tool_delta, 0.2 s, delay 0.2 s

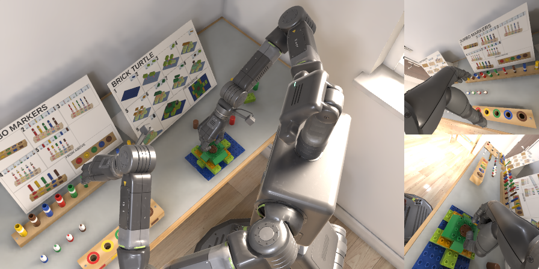R 88 1377 818, 4 100 -3, -75 1 -66, 10, tips 18 29 107, 17 65 108, 7 44 74, -10 40 66, -21 39 60. L -212 1119 556, 0 100 0, 95 0 -32, 96, tips 15 12 123, 21 -106 124, 4 -106 125, -13 -107 122, -28 -104 102. Base. Camera 1455, 3 85 53, 100 -4 0

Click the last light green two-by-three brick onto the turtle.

R500500490500500500501t500500500i500500500m500500500r500500500l500500500 L500500500 B500500500
